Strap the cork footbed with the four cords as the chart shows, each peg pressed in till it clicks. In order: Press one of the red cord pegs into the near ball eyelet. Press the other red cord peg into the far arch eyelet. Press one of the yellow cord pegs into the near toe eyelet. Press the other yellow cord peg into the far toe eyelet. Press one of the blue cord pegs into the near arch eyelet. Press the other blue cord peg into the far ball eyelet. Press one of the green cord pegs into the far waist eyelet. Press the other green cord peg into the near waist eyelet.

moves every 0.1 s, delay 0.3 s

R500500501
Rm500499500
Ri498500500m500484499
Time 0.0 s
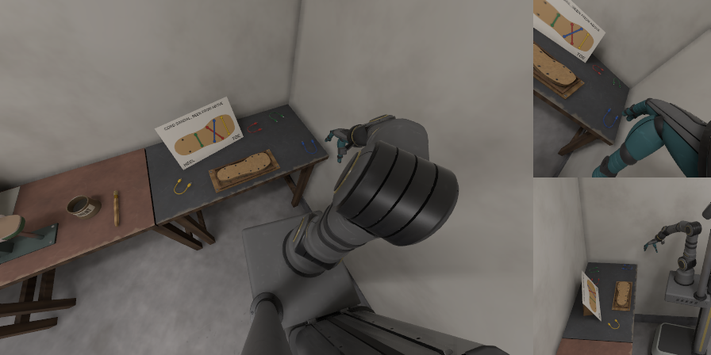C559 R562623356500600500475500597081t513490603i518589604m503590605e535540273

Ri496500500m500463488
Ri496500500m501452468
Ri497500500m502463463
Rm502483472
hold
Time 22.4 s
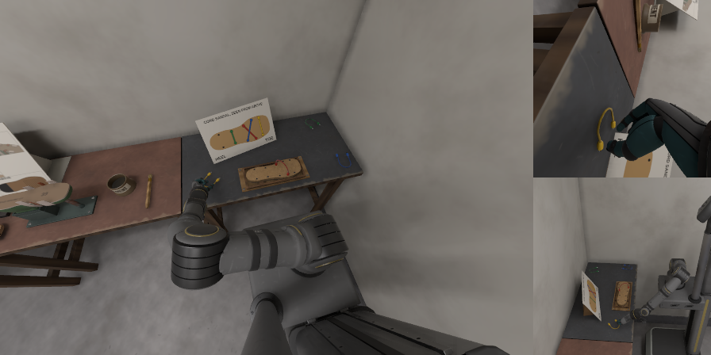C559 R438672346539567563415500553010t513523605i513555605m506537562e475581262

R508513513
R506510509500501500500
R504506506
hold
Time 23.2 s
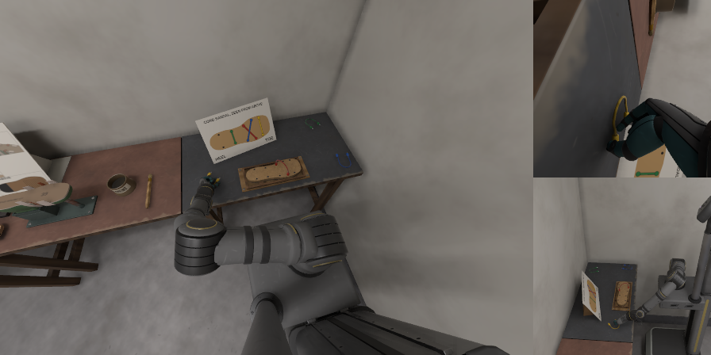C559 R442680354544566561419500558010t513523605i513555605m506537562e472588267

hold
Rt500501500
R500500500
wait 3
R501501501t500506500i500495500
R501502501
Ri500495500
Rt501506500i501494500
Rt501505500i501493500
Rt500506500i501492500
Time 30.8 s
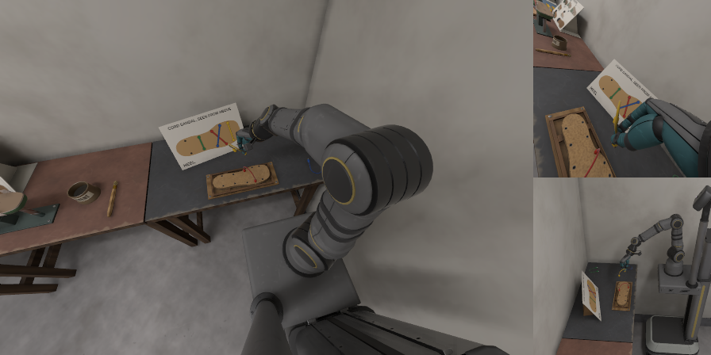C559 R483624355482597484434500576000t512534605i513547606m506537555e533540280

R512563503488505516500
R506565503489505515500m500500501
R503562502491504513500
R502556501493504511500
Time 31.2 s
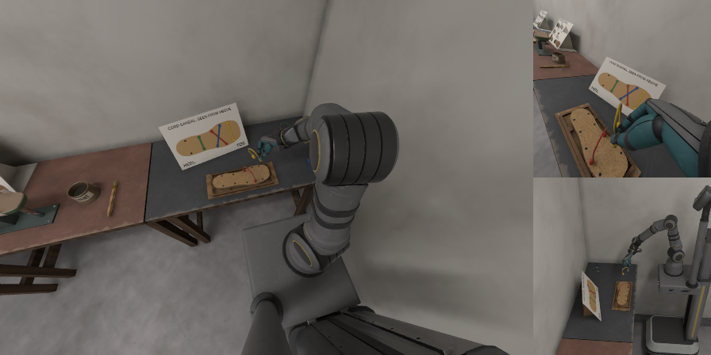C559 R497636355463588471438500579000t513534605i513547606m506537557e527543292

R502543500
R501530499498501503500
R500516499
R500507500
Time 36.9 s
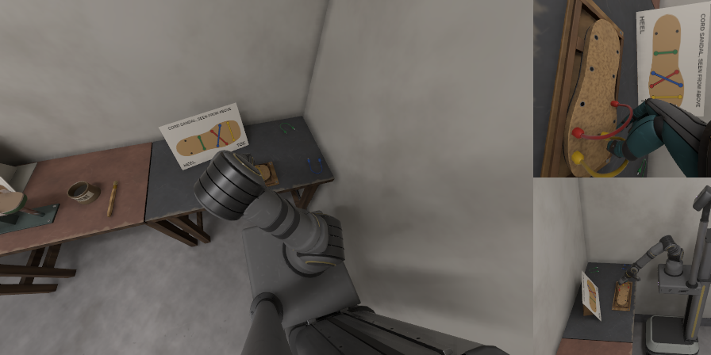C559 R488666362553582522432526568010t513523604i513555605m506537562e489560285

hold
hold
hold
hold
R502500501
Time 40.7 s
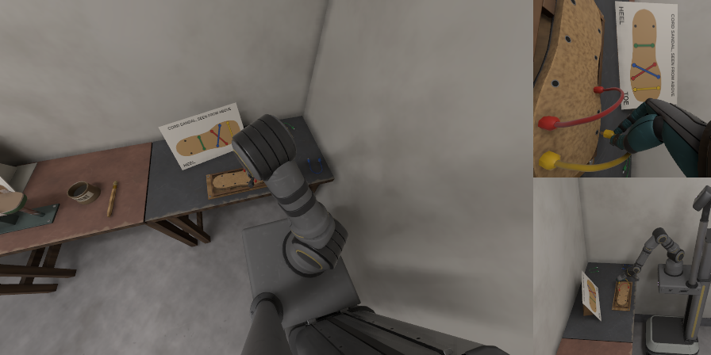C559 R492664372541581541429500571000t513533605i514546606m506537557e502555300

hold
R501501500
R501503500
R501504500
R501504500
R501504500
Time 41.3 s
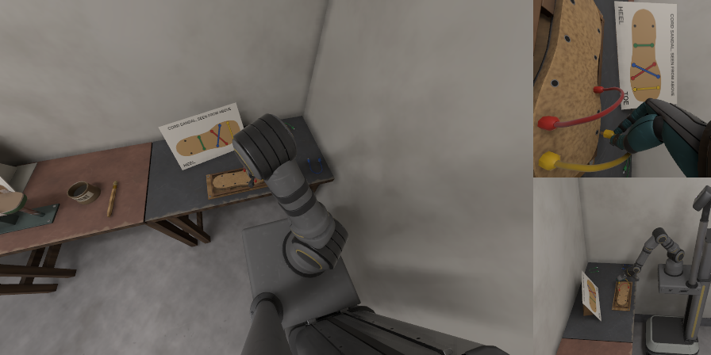C559 R492665372541582541429500571000t513533605i514546606m506537558e502555300

R501504500
R500504500
R500503500
R501504500
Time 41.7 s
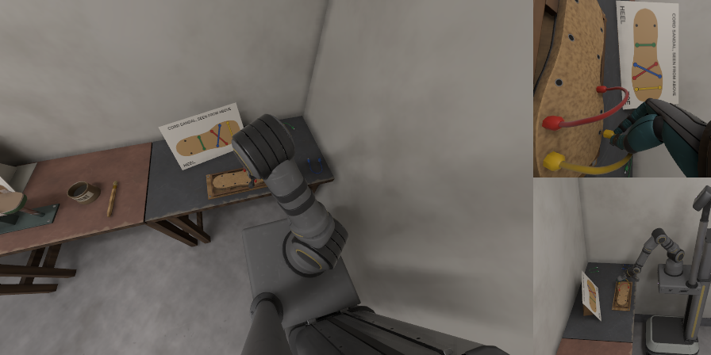C559 R492666371541582541430500571000t513533605i514546606m506537558e501556301

R501506500
R501507499
R501508499
R502509499
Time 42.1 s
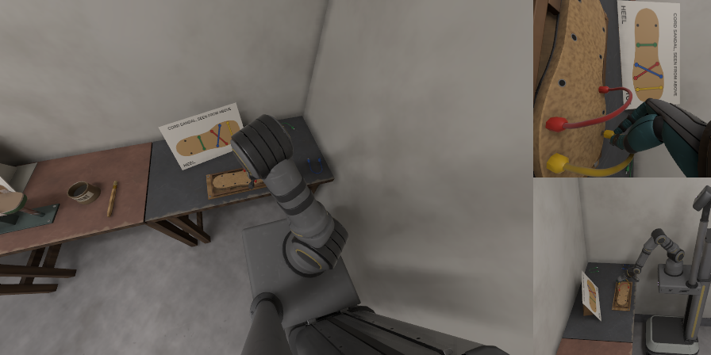C559 R492667371541582541430500571000t513533605i514546606m506537558e501557302

R502511500
hold
hold
hold
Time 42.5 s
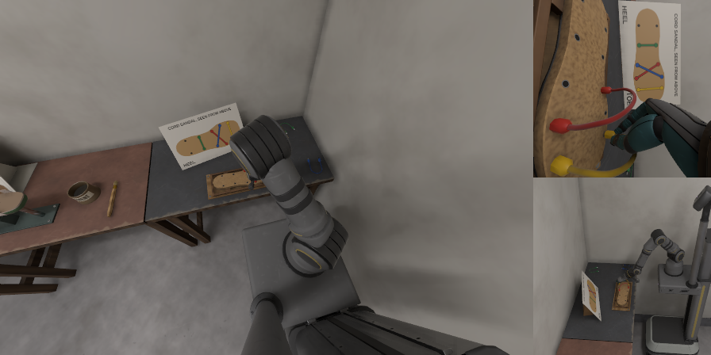C559 R492668372541582541429499571000t512533604i513546606m506537558e500558303

hold
R504508500
R505507500
R506507500
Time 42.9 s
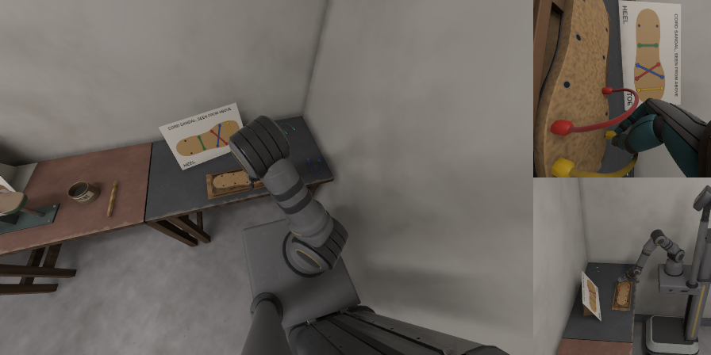C559 R492669372540581542429499571000t510534604i513547606m506537557e500558303

R506507500
R505508500
R504507500
hold
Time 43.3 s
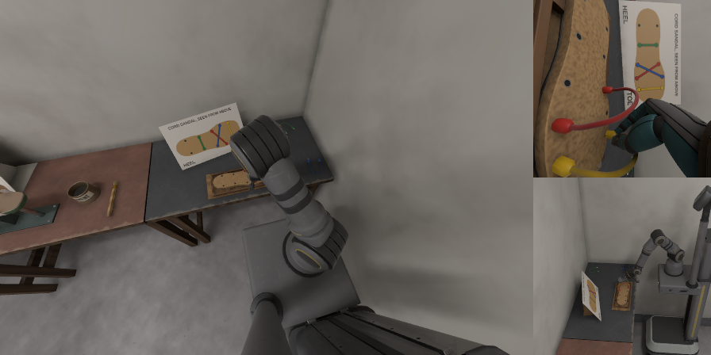C559 R492669371540582541429499571000t511534604i513547606m506537557e500558303

R504507499
hold
hold
R502503500t502505498i501492497m500500501
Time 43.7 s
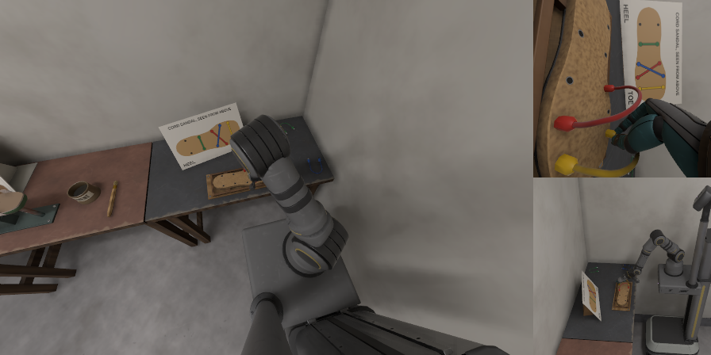C559 R493670372540582542429499571000t511534604i513547606m506537557e500559304

R501498500500500500500t502499500i500498499m500500503
R501497500t502492500i500505499m500500504
R500495500t501490501i499507500m499500504
R496487496499501500500t501490500i499508499
R492479493499503501500t500492500i499505500
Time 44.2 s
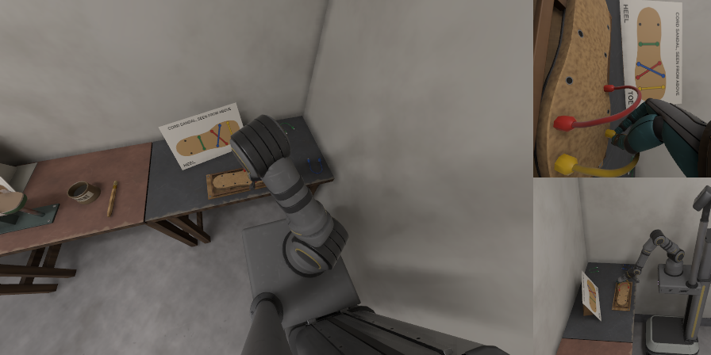C559 R493669372540582541429499571000t511533604i513548606m506537558e500558304

R491474492497509504500i500502500
R493473493494515507500t500497500
R498474496492518509500
R505476499492519510500
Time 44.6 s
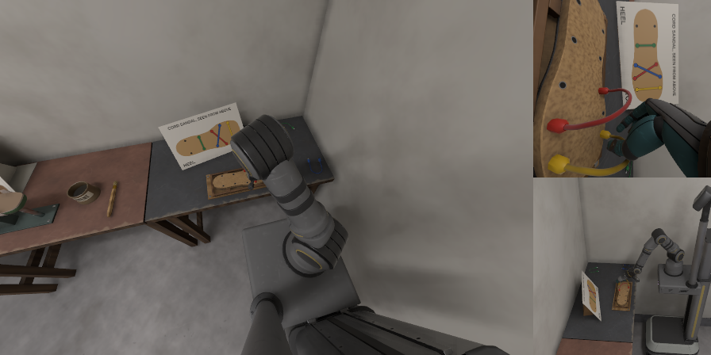C559 R492666370541582541430499572010t513523604i513555605m505537562e501556300

R514482501493520511500t499500500
R522488503494520511500t499502500
R528493504495520512500
R530495504496520512500t500502500
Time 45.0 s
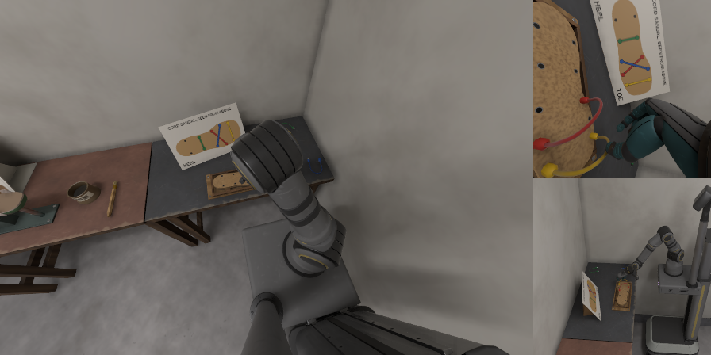C559 R490657368539588526446499584013t513521604i513555605m505537562e503551291

R531497504497520512500
R530498503497520512500t500501500
R531499503498520512500
R531500503498520512500
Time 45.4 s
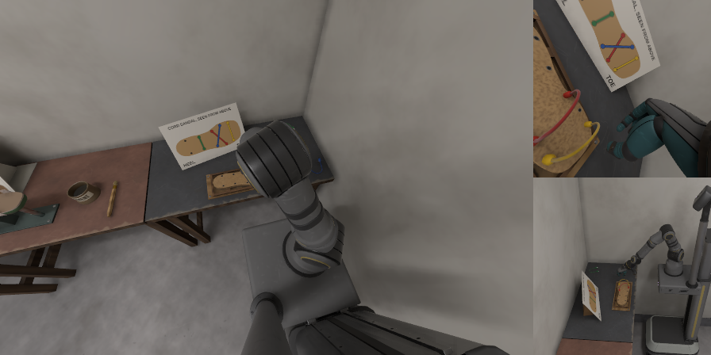C559 R498653368530595511468499595011t513522604i513555605m505537562e506549289

R531500503499520512500
R531500503500520512500
R531499502501520512500e521495508
R531500502502520512500
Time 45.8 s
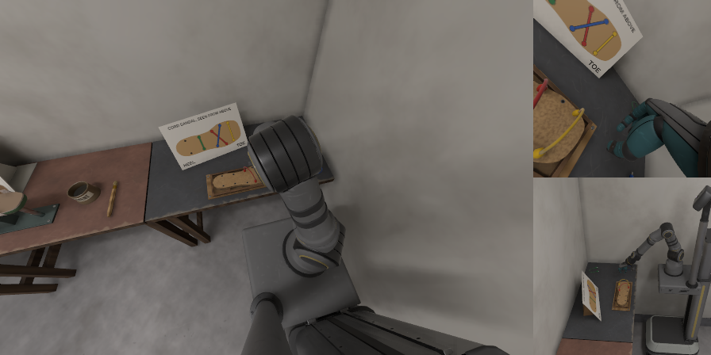C559 R509653369518598502492499600010t513523604i513555605m505537562e509547291

R531500502503520513500
R530500502503520513500
R530499502504520512500
R530499501505520511500
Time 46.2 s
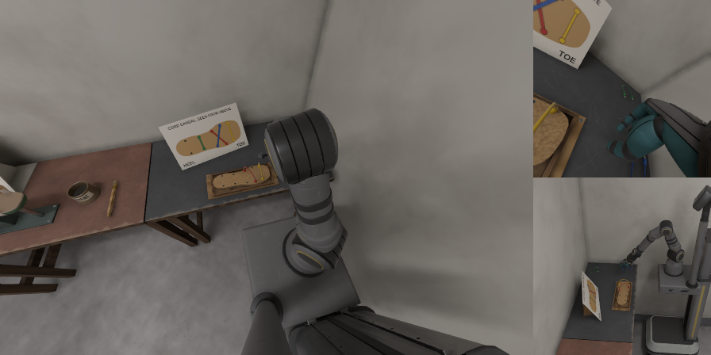C559 R519653370503600500516499599010t513523604i513555605m505537562e516546294

R530500501506520511500
R530500501506520511500
R530501501507520511500
R530501501507520511500
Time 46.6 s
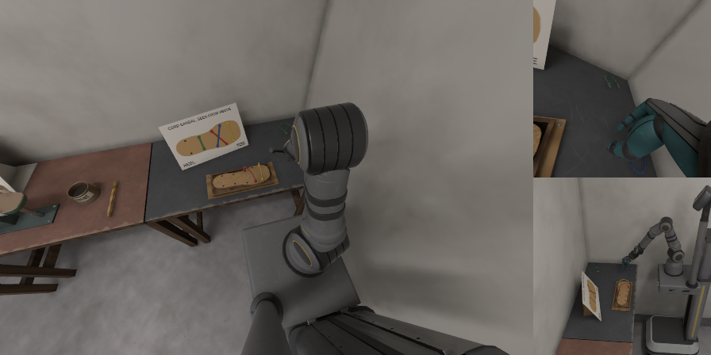C559 R529653371489599506540499592010t513523604i513555605m505537562e525545296

R529502501508520510500
R529503500508520509500
R528504500509520508500
R528506500510520508500
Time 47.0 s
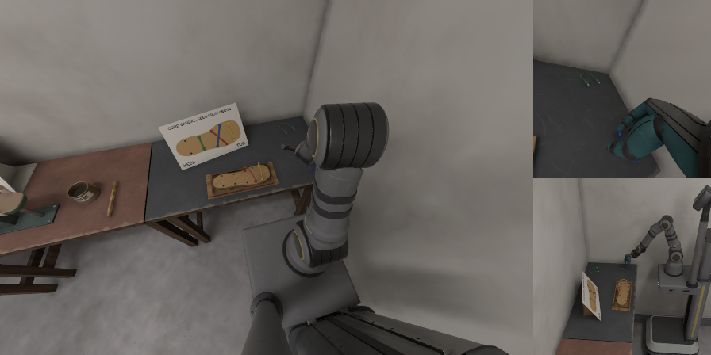C559 R539653372478596518561499579010t513523604i513555605m505537562e531544297

R527509500511520508500
R525512500511520507500
R520517500511520506500
R513522500511520505500
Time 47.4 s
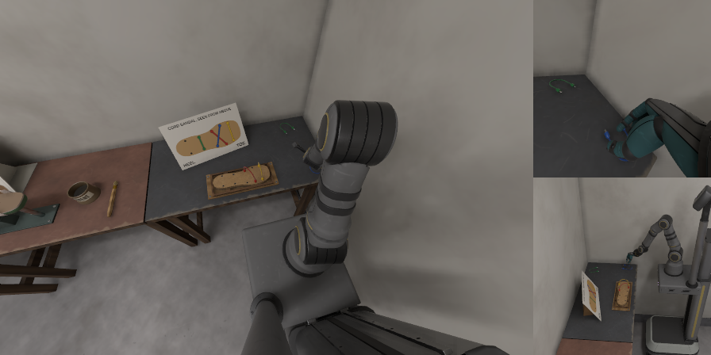C559 R549654372474591534579499562010t513523604i513555605m505537562e535545299

R506527500511520504500
R502529501512520504500
R499529502512520503500
R498527503512519502500
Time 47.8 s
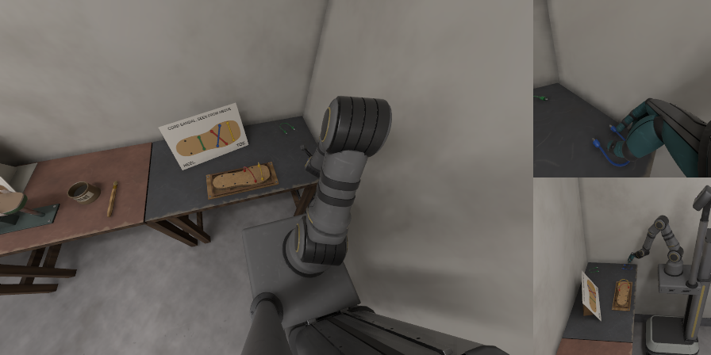C559 R556659373477583551591500541010t513523604i513555605m505537562e537550308

R498519502508513501500
hold
hold
hold
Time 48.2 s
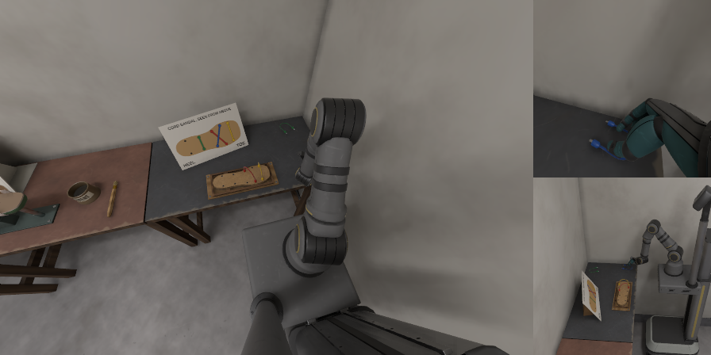C559 R557669374488573567598500518010t513523604i513555605m505537562e536560321

R500500501500500500500
hold
R500504504
R498512511500501501500
R497518516500502501500
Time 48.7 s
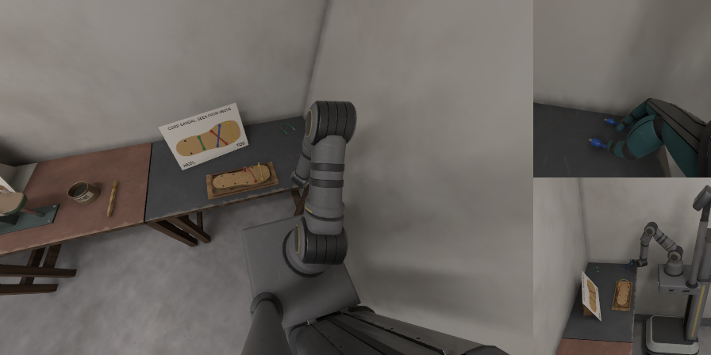C559 R557671374492571570599500512010t513523604i513555605m505537562e535563323

R497520518
R498517516
R499513513
R499508509
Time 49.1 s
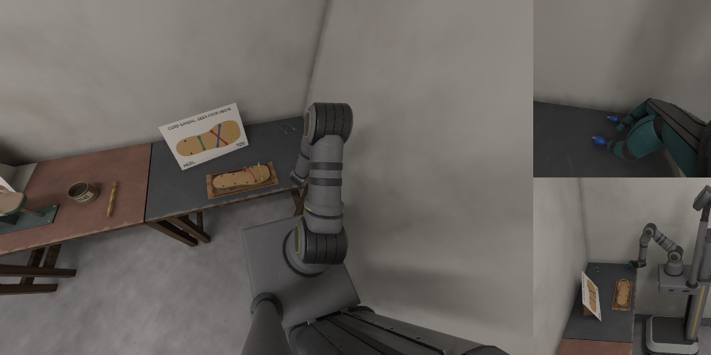C559 R556675377492571570599500511010t513523604i513555605m505537562e535567326

R500504505
R500502502500500500500
R500502501
hold
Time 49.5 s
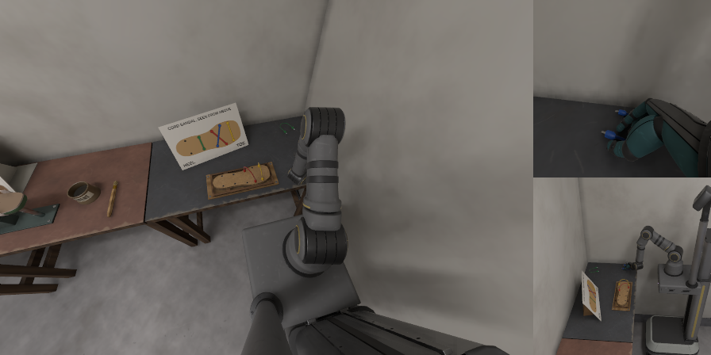C559 R555680382493571570599500510010t513523604i513555605m505537562e534572330

hold
Rt499504500i500496500
hold
Ri500495500
Rt499504500i500494500
Rt499504500i500494500
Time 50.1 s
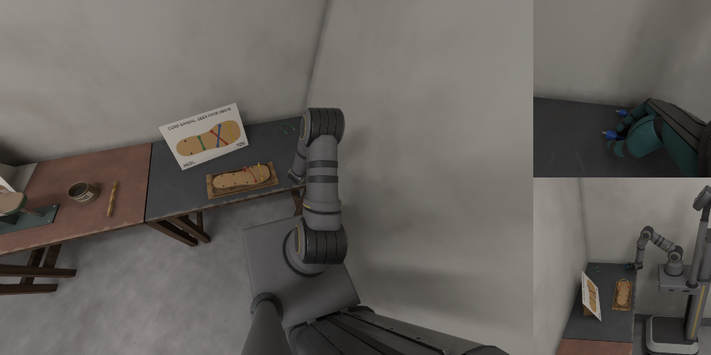C559 R556680382493570571600500510009t514524604i513554605m505537562e534572330

Rt499504500i500493500
Rt499505500i501492499
Rt500503499i501493498
Rt500507497i501491496m500500498
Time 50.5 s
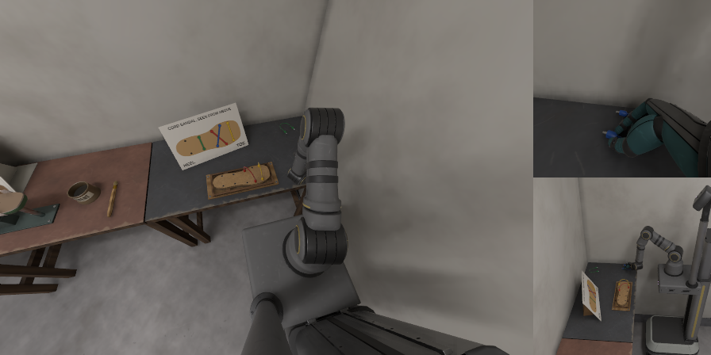C559 R556680383493570571600500510003t513528605i513550606m505537562e534572330

Rt499508497i501491497
Rt499508498m501500497
hold
Rm500500498
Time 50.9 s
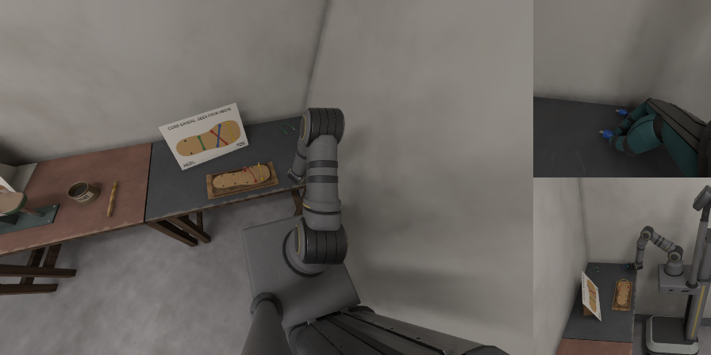C559 R555680382493570571600500510000t514531604i514545605m505537561e534572330

hold
hold
R499491500497497500500
R498480499493494499500
R495470496489489498500
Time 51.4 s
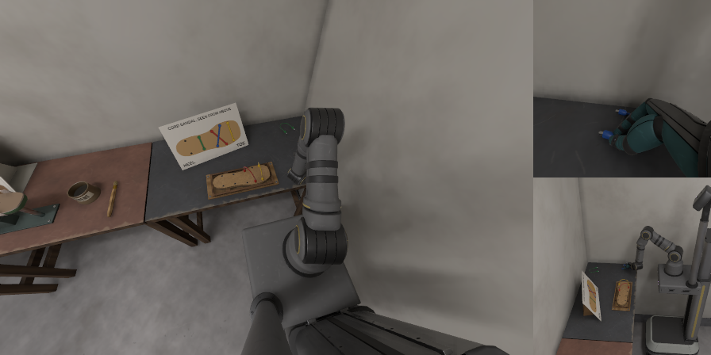C559 R555680382493570571600500510000t514531605i514544606m505537559e534572330

R492467494486486497500m500500499
R488468491484484497500m500500498
R485469490484484496500
R483471488484483495500m500500498
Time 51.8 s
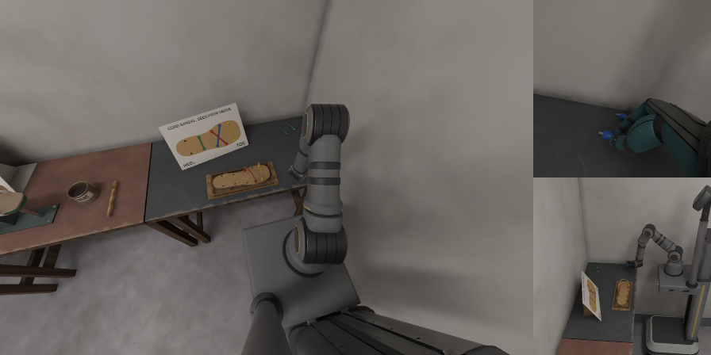C559 R555675382489575565599500516000t514531605i514545606m505537558e534566325

R482473487484483494500
R480475486484483493500
R479476486484484492500
R478477486485484492500
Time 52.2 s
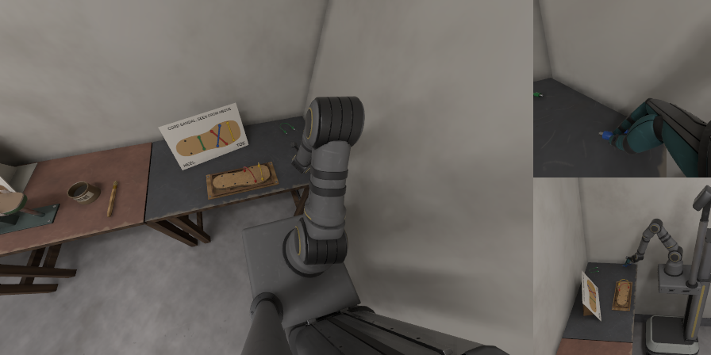C559 R550664378483587547594500535000t514531605i514545606m505537556e532553313

R478477486485483491500
R477478485486483490500m500500501
R477478484486483489500
R476479483486483489500
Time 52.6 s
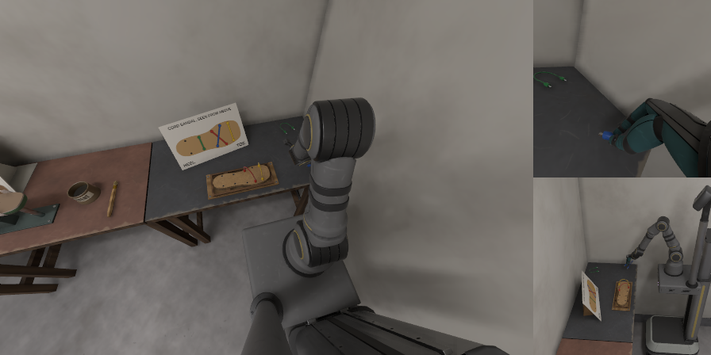C559 R543656372484595526585500553000t514531605i514545606m505537556e529546301

R478480484487484489500m500500501
R485487489491489492500
hold
R498498499498498499500
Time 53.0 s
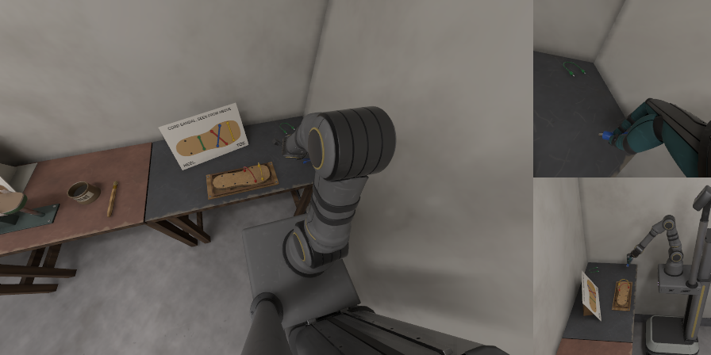C559 R535648366493599508572499569000t514531605i514545606m505537557e530543291

hold
Rm500500499
hold
Rm500500498
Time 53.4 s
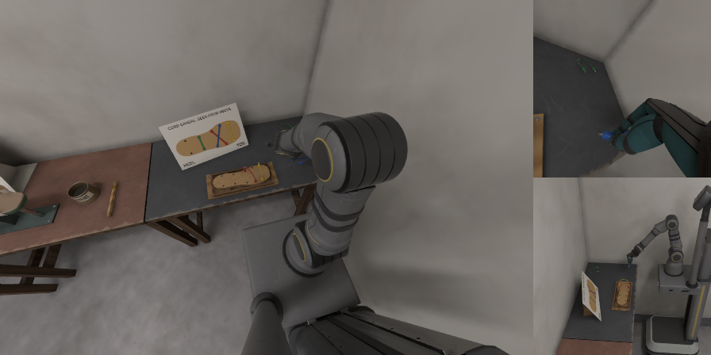C559 R531644362500600500565500576000t514531605i514545606m505537557e530542287

hold
B502502500
B510511500
B520523500
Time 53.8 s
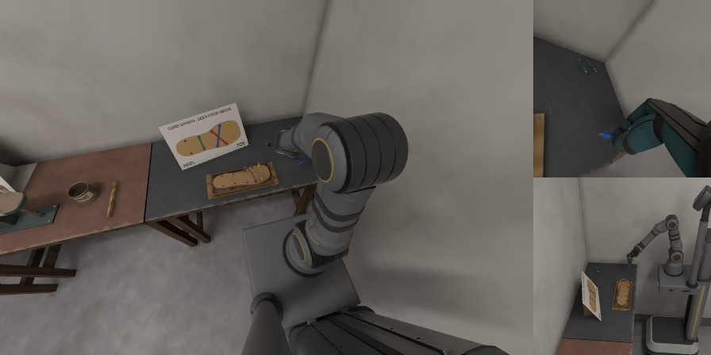C559 R531644362500600500565500576000t514531605i514545606m505537556e530542287

R497501502 B529533500
B532536500
B530534500
B523526500
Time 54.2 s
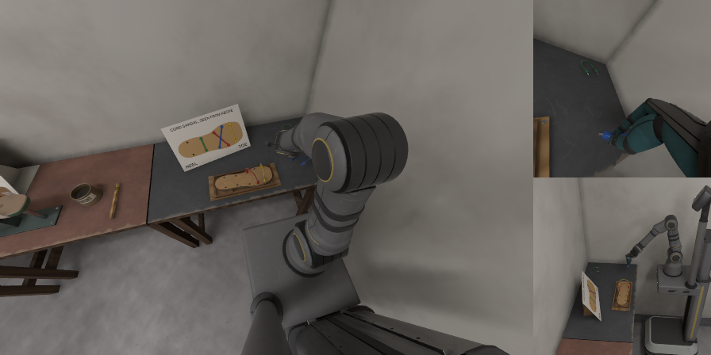C559 R530644363499600500565501576000t514531605i514545606m505537555e529542288

B513514499
hold
hold
hold
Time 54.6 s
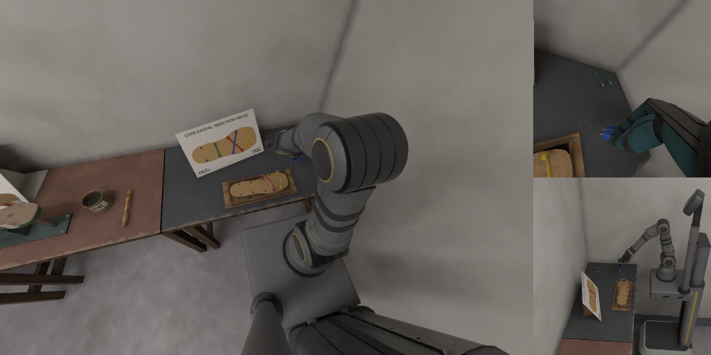C559 R531644362500600500565500576000t514531605i514545606m505537555e531542286

hold
hold
hold
hold
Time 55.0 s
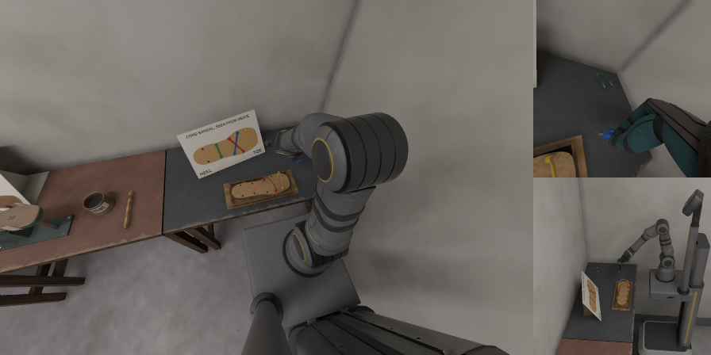C559 R531644362499600500565500576000t514531605i514545606m505537555e530542287

hold
hold
hold
R500497501499499499500
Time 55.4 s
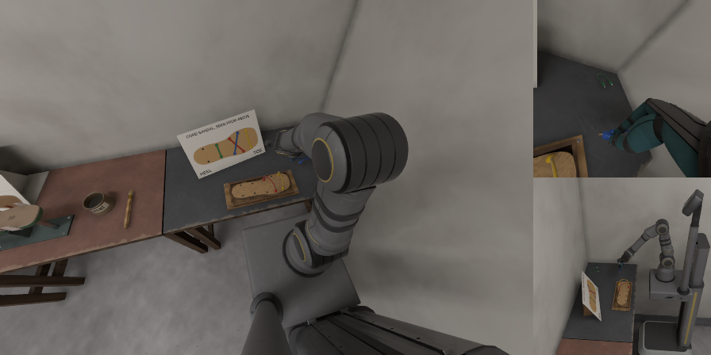C559 R531644362500600500565500576000t514531605i514545606m505537555e530542287

R499483500497494495500
R496467499493489491500
R491456495491485488500
R486454491490484487500
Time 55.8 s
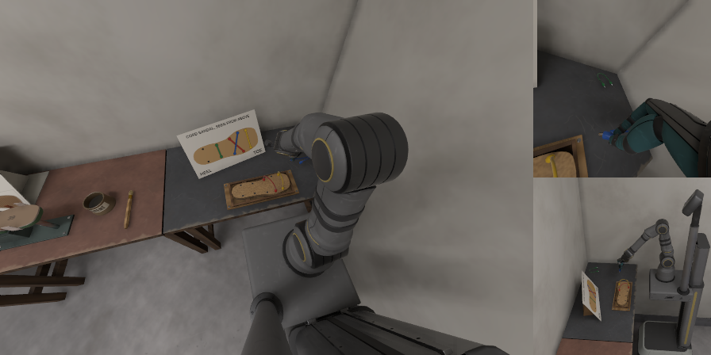C559 R531644362500600500565500576000t514531605i514545606m505537555e530542287

R478460485491484486500
R471468479492484485500m500500501
R465480474492484484500
R462491471493484484500m500500502
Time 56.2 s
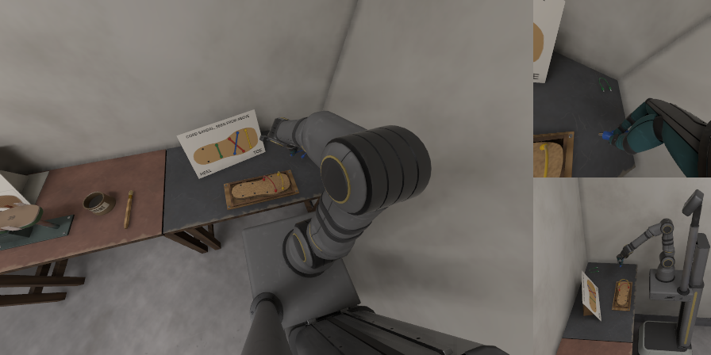C559 R529631360513599492552500585000t514531605i514545606m505537555e532540279

R461503470494483484500
R462512471495483484500
R469525477496484484500
R477537483496484483500
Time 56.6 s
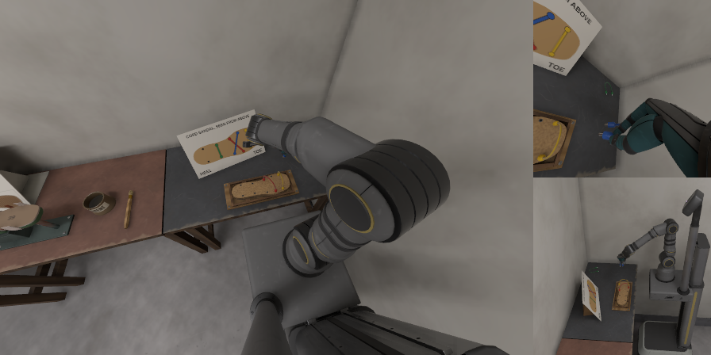C559 R518622352533593488534500594000t514531605i514545606m505537556e533540274

R487546491497484483500m500500501
R493550495498484484500
R497554498499486486500
R497556497499488489500
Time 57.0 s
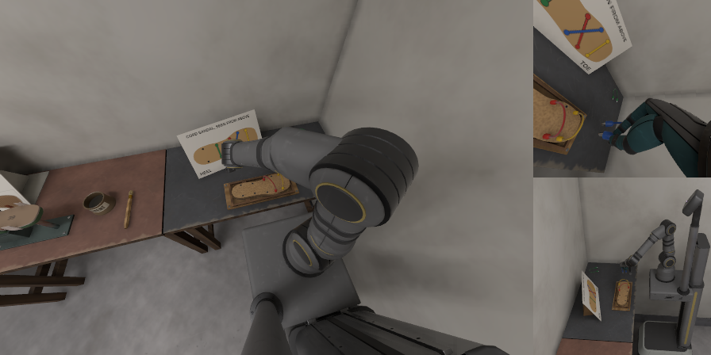C559 R507629343554584493515499599000t514531605i514545606m505537557e528541279

R495556495500492494500
R492552492
R491541491
R492529492
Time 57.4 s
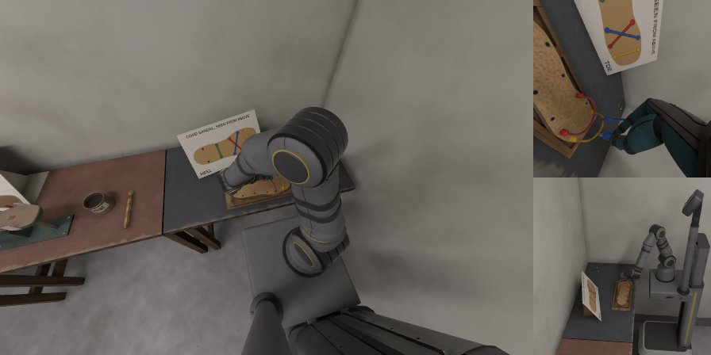C559 R506647341569572502497500600000t514531605i514545606m505537558e515546294

R495516495
hold
hold
Rm500500499
